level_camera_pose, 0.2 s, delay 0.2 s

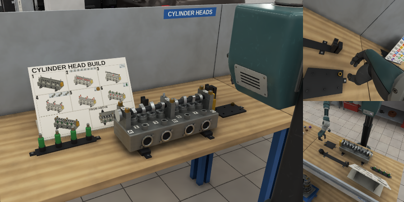R 440 512 1358, -1 100 0, -8 0 100, 29, tips 15 25 124, 23 69 125, 7 68 125, -10 41 66, -21 39 59. Base. Camera 640, 1 42 91, 100 -3 0
R610628589499600500492500600029t500500500i500500500m500500500r500500500l500500500 B500500500

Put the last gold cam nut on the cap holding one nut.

R610642590499600500491499600029m500501500l500500499
